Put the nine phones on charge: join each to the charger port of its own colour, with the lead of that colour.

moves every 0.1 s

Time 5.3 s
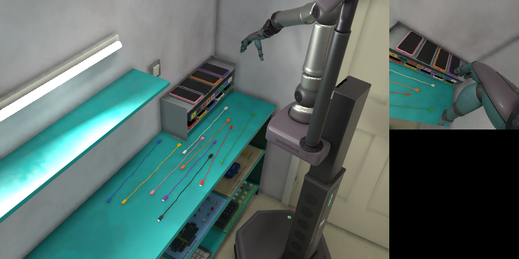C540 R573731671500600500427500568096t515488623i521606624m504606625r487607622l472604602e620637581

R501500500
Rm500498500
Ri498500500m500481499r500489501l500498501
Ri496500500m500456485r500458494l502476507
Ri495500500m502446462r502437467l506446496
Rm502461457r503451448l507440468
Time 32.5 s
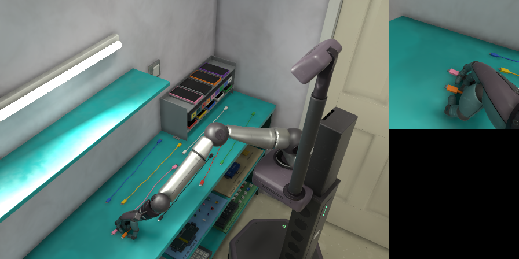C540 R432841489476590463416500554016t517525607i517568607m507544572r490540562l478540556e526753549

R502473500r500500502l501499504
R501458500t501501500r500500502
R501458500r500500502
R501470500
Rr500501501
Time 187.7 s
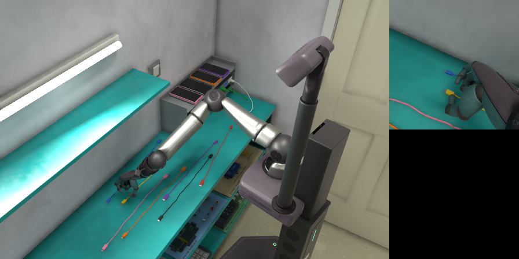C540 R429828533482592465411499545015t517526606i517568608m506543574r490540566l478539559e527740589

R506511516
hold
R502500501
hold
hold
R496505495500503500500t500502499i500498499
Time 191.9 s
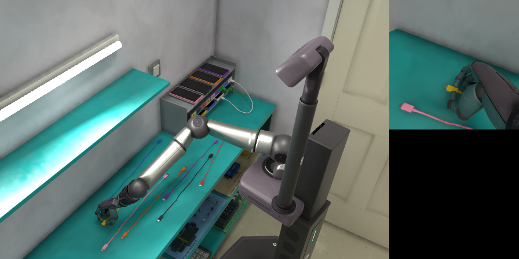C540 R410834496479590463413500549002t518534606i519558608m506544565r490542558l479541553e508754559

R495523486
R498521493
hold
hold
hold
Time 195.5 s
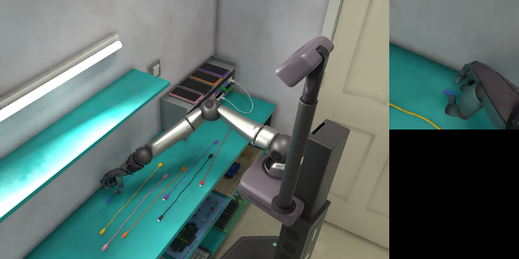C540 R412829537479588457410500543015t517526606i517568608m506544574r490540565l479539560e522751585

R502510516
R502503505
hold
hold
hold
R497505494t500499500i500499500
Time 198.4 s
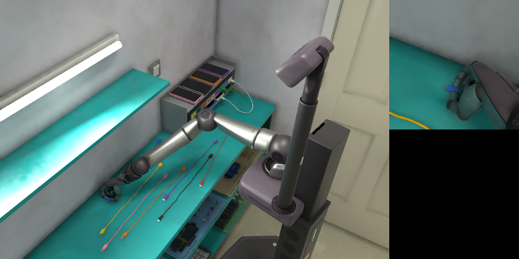C540 R408841534478587456410500544002t518534605i519558607m506544571r490540563l479539557e518761581

R502497500m500500497r500500497l501500497
R503491500m500500497r500500497
R507477500500501500500m500500497r500500497l500500498
R515464500500502500500t501509496i499491495m500500497r500500497l500500498
R531458500500506500500t500505498i498494497m500500497l500500498e517467522
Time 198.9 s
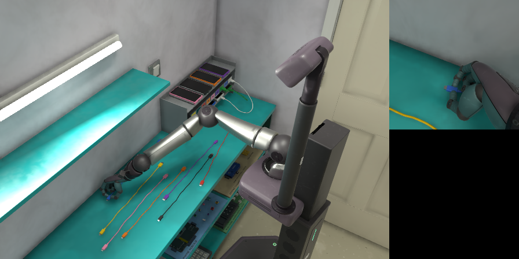C540 R410834534478587457411500546001t518534606i520557608m506544566r491540559l479539553e520757583

R547460500500510500500t501505498m500500497r499501498l500501498e525467529
R559465499500512500500e530471532
R565468500500513500500t501507496i502493495m500501498l500501499e531474530
R567470500500514500500t501508496i502491495r500501499l500501499e531478528
R568470500500514500500t501510495i502490494
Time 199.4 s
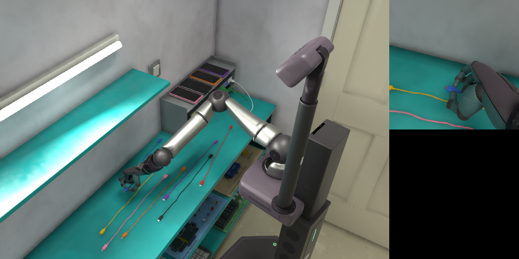C540 R433821534471587461420500560002t518534606i519557608m506545563r490541557l478541551e531745594

R568470500500514500500t501511494i502489493r500502499l500501499
R568471500500513500500t501512494i502488492
R569472500500513500500t501513493i501487491e526476513
R569472500500514499500t502514493i500486491e525477512
R569472502500514499500
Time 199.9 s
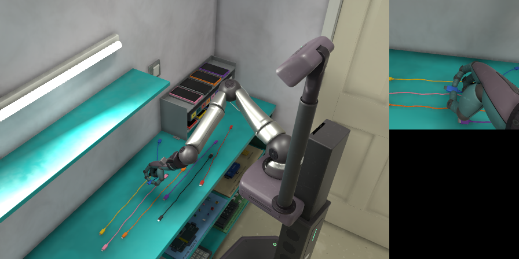C540 R459810534464587467433500574002t518534606i520557608m506545563r490543556l478542550e542735601

R568473505500514499500
R568475512500515499500e529476509
R566477519500515500500e534478511
R563481530500516499500e543480514
R559485538500516499500e551482516
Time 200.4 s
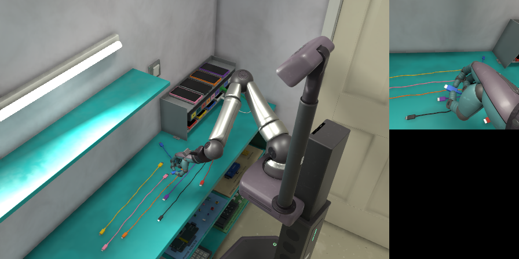C540 R485800541458587475449500586002t519534606i518557608m506545563r490543556l478542550e554726605

R553490547500516499500e561486518
R548493554500515500500e570490517
R543496559500515500500e576492515
R539498561500514500500t500511494i502490494e580495510
R537499562500514499500t500507497i501493497e582496504
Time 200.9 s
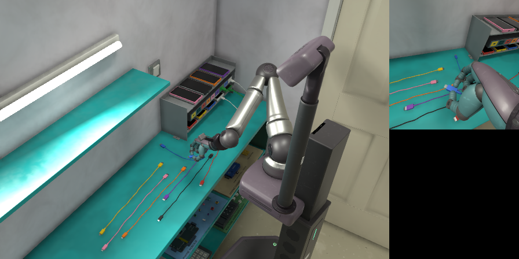C540 R503798563454587484468500595002t519534606i518557608m506545563r490543556l478542550e582722611

R536500562500514499500e583498498
R536499562501514500500i501493496e582498492
R536499562501514500500e579499486
R535499562501514500500e574499482
R536500562500514500500e569499477
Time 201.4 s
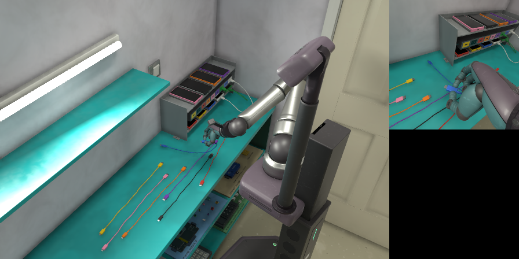C540 R517798588452587494487500599002t518534607i518557608m506545563r490543556l478542550e614721607

R535500563500514500500e562500475
R535500563500514500500e555501474
R534501563501514500500e546502476
R532503563501514500500e536503479
R529506564501514500500e527507486
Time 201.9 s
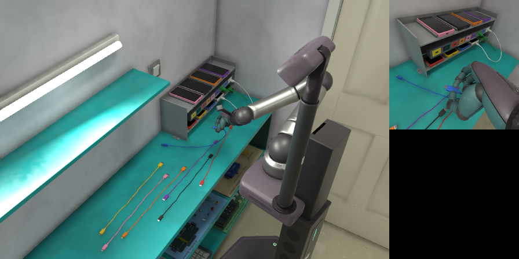C540 R531799613451587503506500600002t518534607i518557608m506545563r490543556l478542550e636722597

R526509565500514500500e518509492
R523514566500515500500e510512500
R520517566500515500500t500508496i502492495e502515506
R515521565500515500500t500507497i501493496e497518512
R512523565500514500500t500509496i502492495e491522516
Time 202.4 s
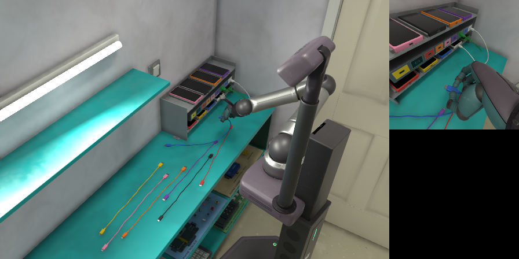C540 R539805640453587512526501597002t518534607i518557608m506545563r490543556l478542550e640727597

R509526565501514500500t501510495i502490494e487524519
R507527564501514499500t501512494i502489493e483527521
R506528564501514499500t501513493i502488492
R505529563500514500500t501514492i503487491
R503529563500514500500t501515492i503486491
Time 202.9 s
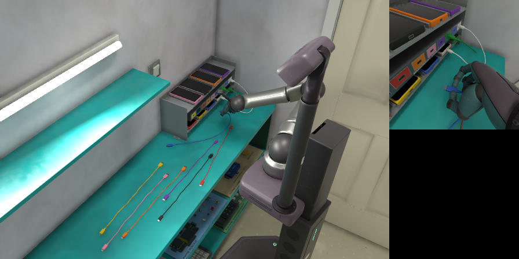C540 R542816667456587521543500590002t518534606i520557608m506545563r490543556l478542550e634737605

R500529561500513500500e472530521
R492525552501510500500
R485521539
R485512522501503500500
R490505510
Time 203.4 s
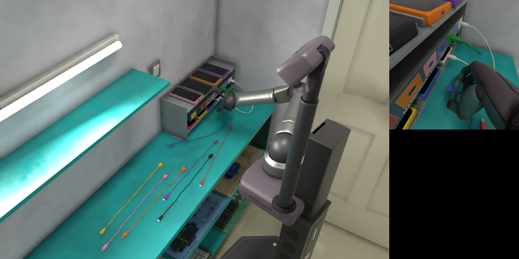C540 R539825685459587525553500585002t518534607i518557608m506545563r490543556l478542550e622747612

Rt501513493i503487492
Rt501509496i502491495
Rt501507497i502493496
hold
Ri501493496
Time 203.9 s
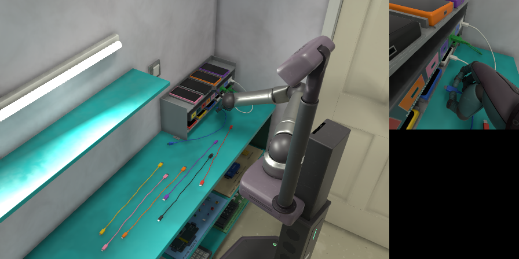C540 R539825685459587526553500585002t518534607i519557608m506545563r490543556l478542550e621747613

hold
R499499497
hold
hold
hold
hold
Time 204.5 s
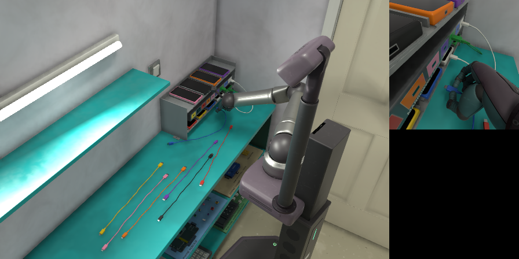C540 R538825685459587526553500585002t518534607i519557608m506545563r490543556l478542550e621747613

R495498504499499496500
R489497509499498492500
R487497510499498492500
R489497507
R493498504
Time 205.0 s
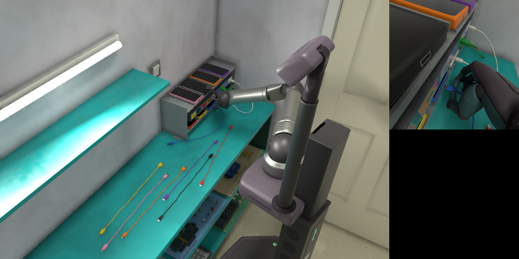C540 R535825688465591524551497586002t518534607i519557608m506545563r490543556l478542550e615746615

R495498502
R495499502
hold
R496499500501501502500
R496499500502501503500t500508496i501492495e500507501
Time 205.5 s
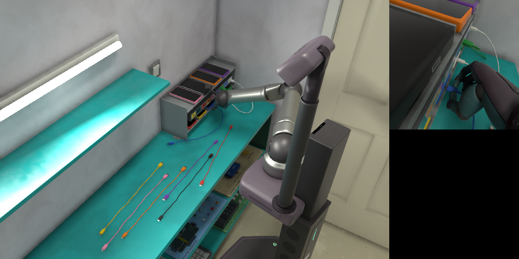C540 R534825689465590524552497585002t518534607i518557608m506545563r490543556l478542550e613746615

Rt501509495i502491495
Rt501511495i502490494
R498499499501500501500t502512494i502488493
Rt502513493i502487492
Rt503515492i503486491
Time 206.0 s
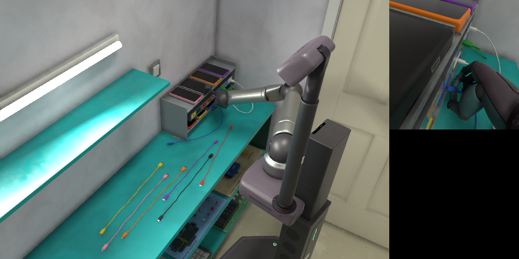C540 R533825689463589526553497585002t517535606i520557609m506545563r490543556l478542550e613747615

hold
Rt503514493
hold
hold
hold
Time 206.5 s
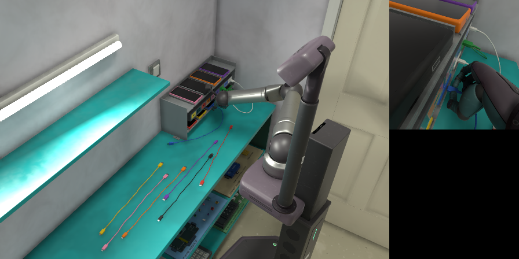C540 R533825689463589526552497585002t517534607i519557609m506545563r490543556l478542550e613747615

hold
hold
hold
R498500499499500501500t503517490i503483489l500500501
R497500500498501501500t504526482i505476480m500500501
R495499500t505528479i506474477
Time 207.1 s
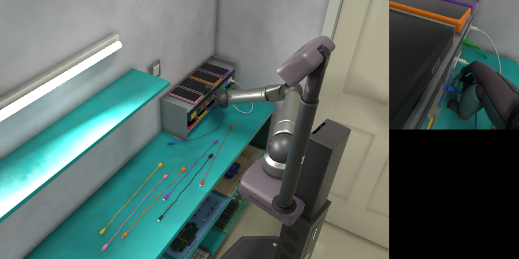C540 R533825689462589525553498585002t517535607i519557608m506545563r490543556l478542551e613748616

R494499500499501501500t505529479i506473477
R492499500499501501500m500500499
R492499500500501501500t504523485i505478484m500500499
R494499500t501508496i501491496m500501500
R496499499501500499500t500499500i501500500m500500501
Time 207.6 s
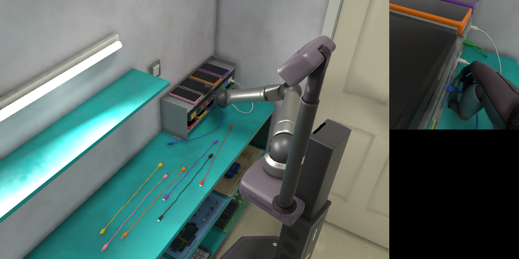C540 R532825690462589525554499584002t516535607i518558609m506545563r490543556l478542551e612748616

R497500499501499499500t501497500i500503499
Rt501494501i500505499
Rt501494500i499506499m500499504r500499502l501498502
Rt500498500m500500506r500498506l501498503
Ri499501500m500500506r500499505l501499506
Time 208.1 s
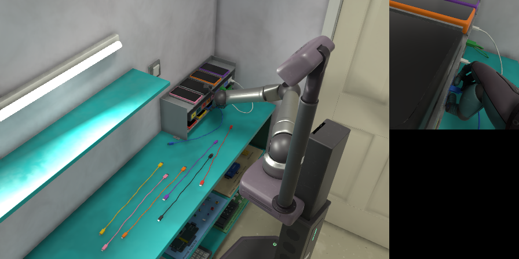C540 R531825690462589526554498584010t517529607i518565608m506544568r490541560l478540554e611748616

R502500498m500500506l500499505
R512503493499502501500t500501500i500499500r500500502
R521506488499503501500t501505500i501495500m500499503r500499504l500500503
R521506488499503501500r500499504
Ri500495500m500500501l501500501
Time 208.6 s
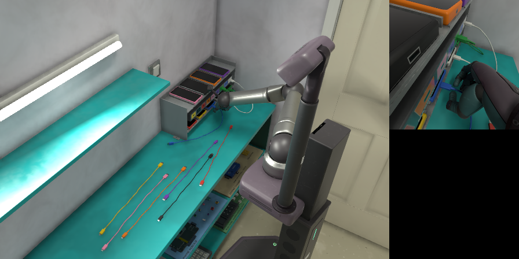C540 R536827687462589526556500583003t518534607i518560608m506543574r490540566l478539560e615747615

Ri500496500
Rt500501500
Rt499502500
Rt500500499i501497499
Rt501507495i502491495m500500498r500500498l500500498
Rt500502498i500497498m499500500r500500499l500500499
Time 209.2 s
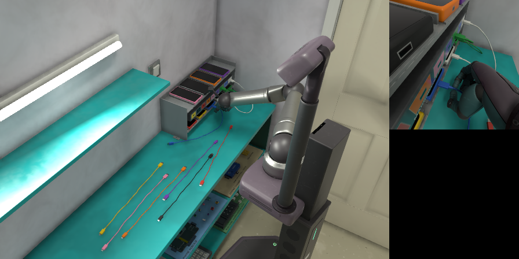C540 R537827686462589526556500583000t518537605i519554607m506543573r490540565l479539559e616747615

R496498501t500500501i499503501m500500501r500500501l500500501
R492496502i499505502l500500501e494503502
R488496504t500499502r500500501
R487497504i500501500
R488499503
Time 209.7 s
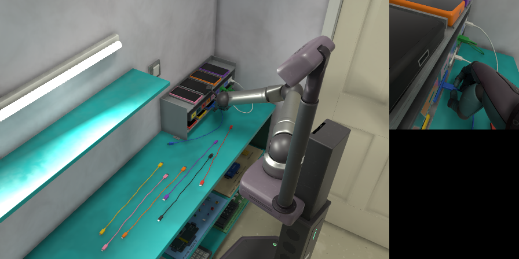C540 R534826688463589526556500583000t517536607i518558608m506544574r490540566l479539559e614748615

R489499503t501501500
Rt501503499
R495499500t501508496i501493497m500500498r500500498l500500499
Rt502512493i502489494m500500497r500500497l501500497
Rt503514492i503486492r500500498l501500498
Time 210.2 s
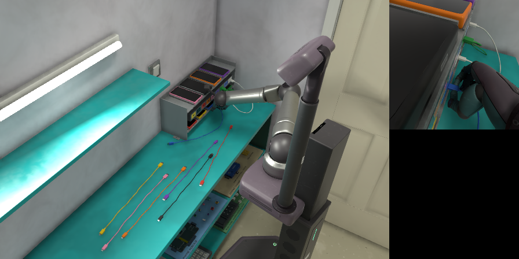C540 R532826689462589526556500583000t517537606i518559608m506544572r490540564l479539558e611749616

R500499498t502509494i502490494
R502499498t501500499i500498498m500500502r500500501l500500501
Rt500493501i499504500r500500502l500500502
Rt500493501i499505500m500500502
R501499498t500494501m500500502
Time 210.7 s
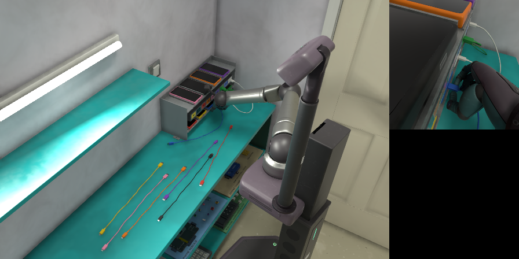C540 R532826689462589526556500583006t517532606i518563608m507543573r490540565l479539559e612748616

R503499497t500498500r500500501
R512499493m499500502
R521500490i500499500
R521499490m500501500
Rm500500499
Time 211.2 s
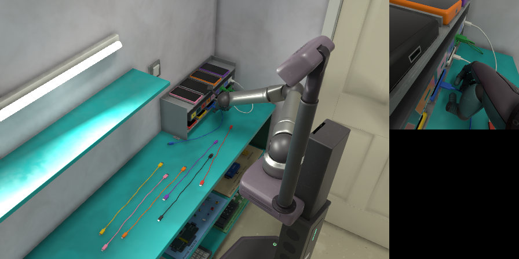C540 R537826686462589526556500583009t517530606i518564608m506543575r490540566l479539559e616747615

hold
hold
hold
R507487494t500499500i500501500e510494496
R511476487t500496500i500504500e517486492
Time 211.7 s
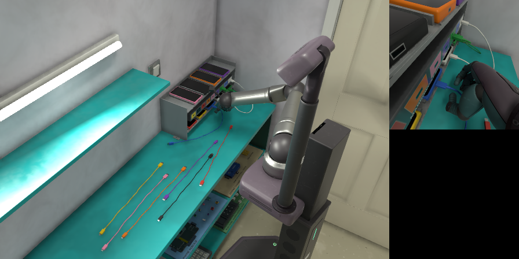C540 R538826686462589526556500583009t517530606i518564608m506543574r490540566l479539559e618746614

R506470474500497500500e519480490
R493474461500494500500e511480492
R476481451500491500500e502483496
R466488446499490500500e493489500
R460492445499489500500e484494504
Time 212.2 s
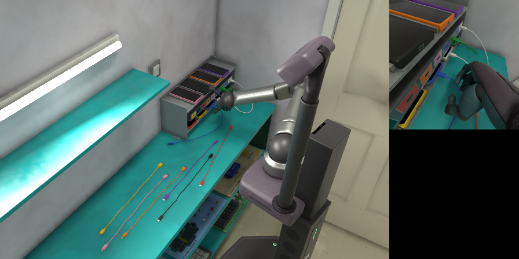C540 R534817671460589523550500587014t517526606i518567608m506543574r490540566l479539559e622739611

R458494444500489499500e482494505
R458494444500489499500e477495506
R458495443500489500500e474498507
R458494444500489500500e472498507
R458495444500489500500e469499507
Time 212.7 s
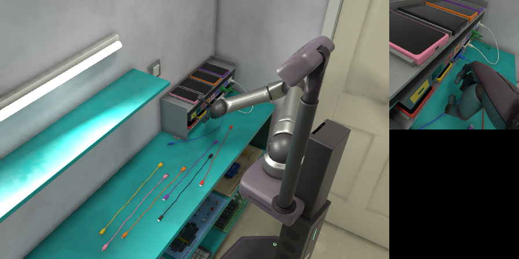C540 R517815649458589516536500593014t517526606i518567608m506543574r490540566l479539559e613737614

R458495444500489500500e466500507
R458495444499489500500e463500506
R458495444499489500500e460500505
R457496446499489500500e457502504
R457504455500488499500e458508504
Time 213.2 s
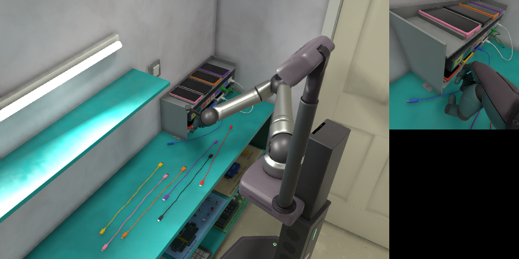C540 R500813627456589510522500598014t517526606i518567608m506543574r490540566l479539559e598737616

R457515468500488499500
R463526487500489500500
R469533503500490500500
R474537514500491500500
R478536518500492500500
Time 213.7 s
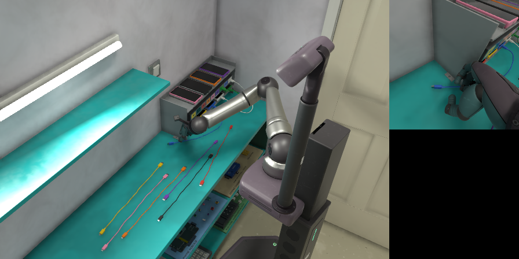C540 R485822622456590503507500600014t517526606i518567608m506543574r490540566l479539559e585744618

R485527514500494500500e493519502
hold
hold
hold
hold
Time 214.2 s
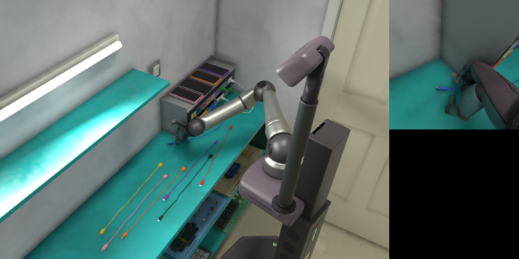C540 R481829625456590500502500600014t517526606i518567608m506543574r490540566l479539559e584749618

hold
hold
R501499500
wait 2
R494503501
R488507502500501500500
R482510503
R481511502
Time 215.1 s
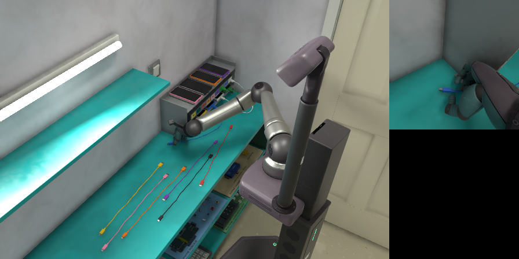C540 R477832626456590501503500600014t517526606i518567608m506543574r490540566l479539559e580750618

R486514502500501500500
R492516500
R498515498
R500511496e497511500
R501506493
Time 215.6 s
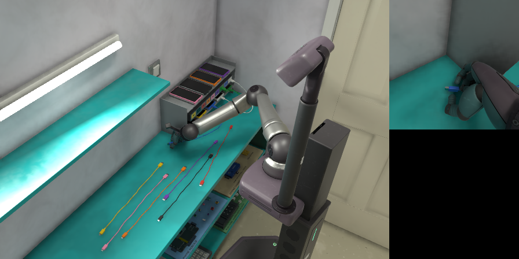C540 R474837626456590501503501600014t517526606i518567608m506543574r490540566l479539559e576754618

R501502492
R501499491
R501498491
R500498491
R500498492t500501500i500499500
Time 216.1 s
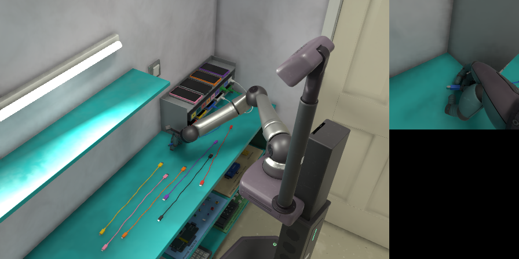C540 R474837623456590501503500600014t517526606i518567608m506543574r490540566l479539559e575755618

R500500490t500504499i500496499m500500499r500500499
R500501490t500501500i500499500m501500500r500501500
R501505491t501505498i501495498m500500499r500500499l500500499
R501507495t500499500i500499500m500500501r500500501l500500501
R501507498t500503499i500495499m500500499r500500499l500500499
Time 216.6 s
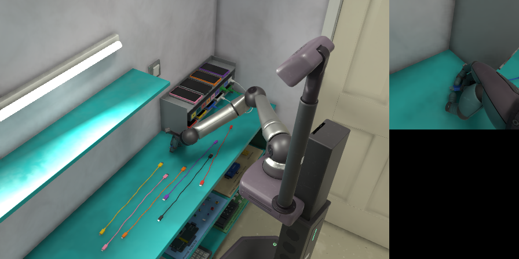C540 R474839620456590501503500600009t518530605i518563607m506543574r490540566l479539559e574756617

R501504501t499498501i499502501m500500501r500500501l500500501
R501501508t500499501
R501500514t500499501
R501504515
R501507511i500501501e503507501
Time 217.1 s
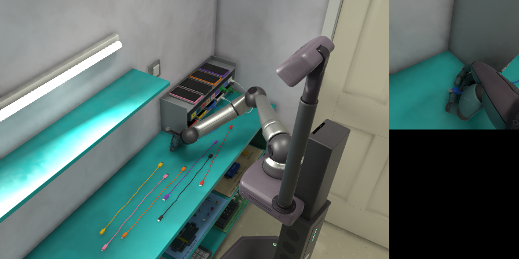C540 R474840624456590501503500600010t517529606i517565608m506543574r490540567l479539560e574756618

R501507505
Ri500499500
hold
Rt500505500i501495500
hold
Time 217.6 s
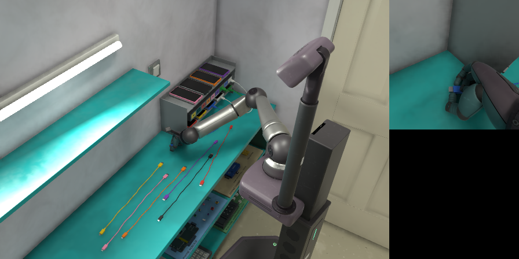C540 R474841625456590501503500600007t518531606i518562608m506543574r490540567l479539560e575758618

Ri500495500
Rt500501499i500498499r500500499
Rt500506497i501493497m500500497r500500497l500500498
Rt501512494i502489494l501500497
R501500499t500514494i502487494m500500497r500500497
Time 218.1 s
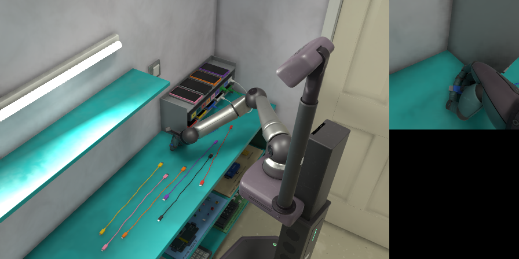C540 R474841625456590501503500600003t519533605i519560606m506543572r490540564l479539558e575758618

R501496499m500500497r500500497l501501497
R501491498m500500497r500500497
R501480499t501512494m500500497r500500497l500500498
R500471499t501508496i502491496m500500497r500500497l500500498
R501474499t500504498i501495498m500500497l500500498
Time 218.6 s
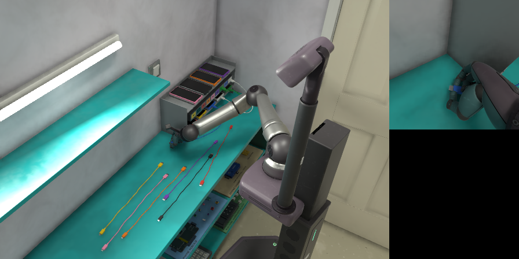C540 R474836625456590501503500600003t518534606i518560607m506543567r491540559l479540554e576755618

Rm500500497r500501497l500501498
Rm500500497l500501498
Ri501494497m500501498
Rr499501499l500501499
hold
R501502496501498500500t500504498i501495498m500501499r499501499l500501499
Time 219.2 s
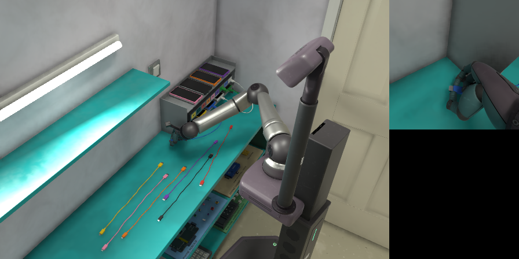C540 R474833625456590501503500600004t518533606i518560608m506544563r490541556l478542551e576752618

R501508490501494500500i501496498r500502499e502507501
R502514485500491500500t500503498e503511501
R502517484500491501500
R502518487500492501500t500503499i500496498m500500501r500500501
R502518491l500499501
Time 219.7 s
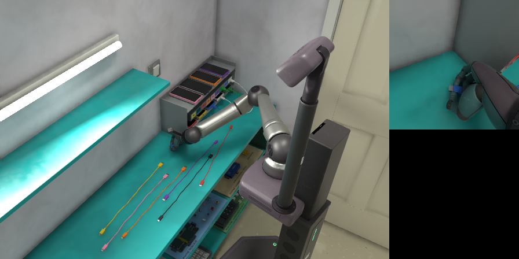C540 R474839620456590497493500600005t518533606i518560608m506545563r490543556l478542551e577755618

R502514495t500501499i500498499
R501508498t500500499i501500500m500500499r500500499l500501500
Rt500498500i500502500l500501499
Rt500496500i500504500
Rt499493501i499507500m500499503r500499502l501499502
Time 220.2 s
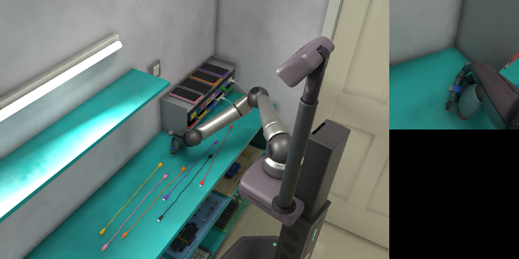C540 R475841619456590496491500600008t518531605i518563607m506545562r490543556l478542551e577757618

Rt499493501i499507500m500499506r500497503l500499503
Rt499494501i499506501r500498506l500499504
Rt499495501i499504501m500500506r500499504l501498506
R501497499i499502501m500500507r500500507l501498506
R501488499t499502500i500497500m500500504r500500504l501499503
